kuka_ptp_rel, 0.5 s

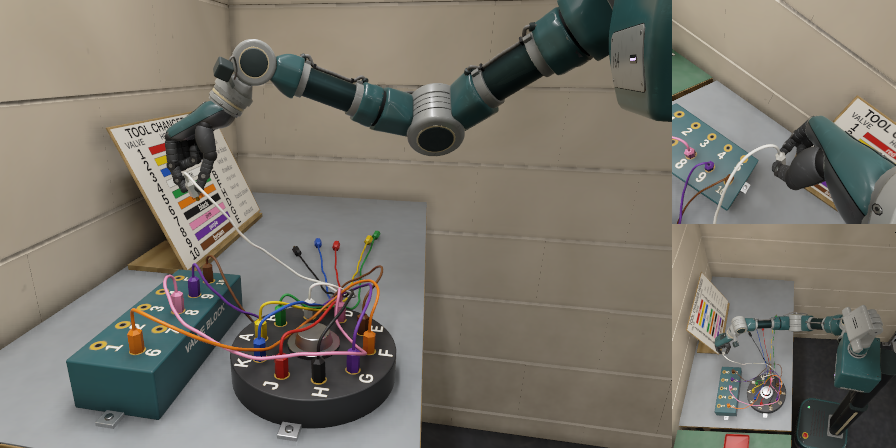R joints 51 18 -36 75 40 -72 17, 690 -57 217, -5 15 -99, 97 25 -1, 2, tips 17 35 124, 16 60 125, 7 45 62, -10 43 56, -22 42 50. Torso joints 869. Base. Camera 223 578 404, 31 -90 -32, -95 -32 1

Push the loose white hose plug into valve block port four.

PTP_REL {A1 -7.11, A2 -7.85, A3 4.84, A4 -6.72, A5 2.73, A6 13.28, A7 5.88}
GRIP(0.0)
SET_thumb({thumb_x -1.1, thumb_y -0.2, thumb_z 0.0})
SET_index({index_x 0.2, index_y -1.0, index_z 0.1})
